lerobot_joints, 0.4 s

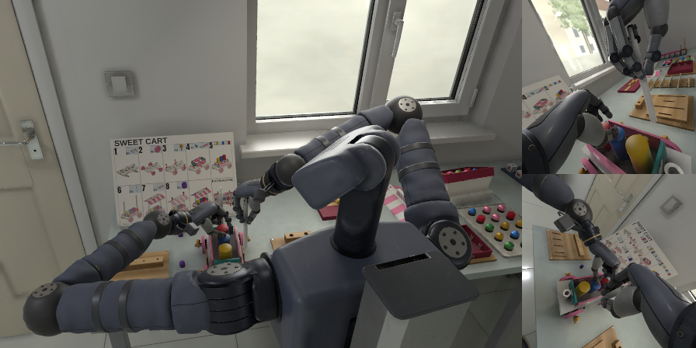R joints 125 13 -102 121 75 -56 80, 392 100 221, 6 5 -100, 78 63 7, 2, tips 15 37 124, 23 52 124, 7 56 125, -10 42 56, -22 42 51. L joints 62 72 -73 118 126 -26 -31, 465 141 136, 3 -58 -81, -61 63 -48, 8, tips 15 -30 124, 15 -65 125, 7 -43 75, -10 -40 66, -22 -39 60. Torso joints 577. Base. Camera -391 323 868, 81 -27 -53, -30 -95 2
{"right_j1.pos": 124.9, "right_j2.pos": 13.1, "right_j3.pos": -102.4, "right_j4.pos": 120.7, "right_j5.pos": 75.4, "right_j6.pos": -56.1, "right_j7.pos": 80.2, "right_grip.pos": 2, "right_thumb_x.pos": 15.2, "right_thumb_y.pos": 37.4, "right_thumb_z.pos": 123.9, "right_index_x.pos": 23.4, "right_index_y.pos": 52.1, "right_index_z.pos": 124.5, "right_middle_x.pos": 6.8, "right_middle_y.pos": 56.5, "right_middle_z.pos": 125.4, "right_ring_x.pos": -9.7, "right_ring_y.pos": 42.4, "right_ring_z.pos": 55.9, "right_little_x.pos": -21.8, "right_little_y.pos": 41.6, "right_little_z.pos": 50.7, "left_j1.pos": 62.5, "left_j2.pos": 72.5, "left_j3.pos": -73.3, "left_j4.pos": 118.5, "left_j5.pos": 125.9, "left_j6.pos": -25.5, "left_j7.pos": -30.9, "left_grip.pos": 9, "left_thumb_x.pos": 15.1, "left_thumb_y.pos": -30.4, "left_thumb_z.pos": 124.2, "left_index_x.pos": 15.3, "left_index_y.pos": -64.5, "left_index_z.pos": 125.3, "left_middle_x.pos": 6.7, "left_middle_y.pos": -43.2, "left_middle_z.pos": 74.5, "left_ring_x.pos": -9.9, "left_ring_y.pos": -40.1, "left_ring_z.pos": 65.8, "left_little_x.pos": -21.7, "left_little_y.pos": -39.1, "left_little_z.pos": 59.6, "t1.pos": 576.9, "forward.pos": 0.0, "left.pos": 0.0, "turn_left.pos": 0.0}

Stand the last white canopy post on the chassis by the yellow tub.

{"right_j1.pos": 125.1, "right_j2.pos": 1.8, "right_j3.pos": -99.3, "right_j4.pos": 115.9, "right_j5.pos": 75.4, "right_j6.pos": -59.9, "right_j7.pos": 87.6, "right_grip.pos": 0, "right_thumb_x.pos": 15.2, "right_thumb_y.pos": 49.2, "right_thumb_z.pos": 119.9, "right_index_x.pos": 22.2, "right_index_y.pos": 47.6, "right_index_z.pos": 122.7, "right_middle_x.pos": 6.2, "right_middle_y.pos": 48.5, "right_middle_z.pos": 121.4, "right_ring_x.pos": -9.8, "right_ring_y.pos": 42.9, "right_ring_z.pos": 55.8, "right_little_x.pos": -21.1, "right_little_y.pos": 40.9, "right_little_z.pos": 51.2, "left_j1.pos": 61.7, "left_j2.pos": 72.0, "left_j3.pos": -73.5, "left_j4.pos": 117.9, "left_j5.pos": 126.1, "left_j6.pos": -25.3, "left_j7.pos": -31.9, "left_grip.pos": 23, "left_thumb_x.pos": 10.2, "left_thumb_y.pos": -16.5, "left_thumb_z.pos": 126.2, "left_index_x.pos": 15.2, "left_index_y.pos": -64.6, "left_index_z.pos": 125.3, "left_middle_x.pos": 6.6, "left_middle_y.pos": -43.2, "left_middle_z.pos": 74.6, "left_ring_x.pos": -10.0, "left_ring_y.pos": -40.3, "left_ring_z.pos": 65.4, "left_little_x.pos": -21.4, "left_little_y.pos": -39.3, "left_little_z.pos": 59.4, "t1.pos": 576.8, "forward.pos": -0.2, "left.pos": 0.0, "turn_left.pos": 0.0}
